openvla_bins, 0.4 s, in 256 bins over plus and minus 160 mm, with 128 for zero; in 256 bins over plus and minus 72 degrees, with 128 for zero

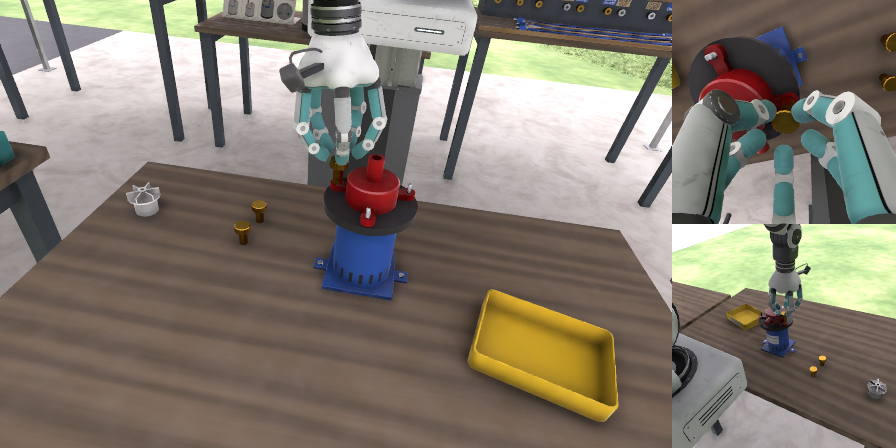R 5 -108 582, 3 83 56, -10 -56 83, 32, tips 0 -24 147, 23 -7 147, 14 19 146, -14 19 147, -23 -8 147. Base. Camera 475, 7 -79 -60

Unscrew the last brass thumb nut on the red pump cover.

127 138 135 128 128 128 53 128 128 128 128 128 128 128 128 128 128 128 128 128 128 128 128 128 128
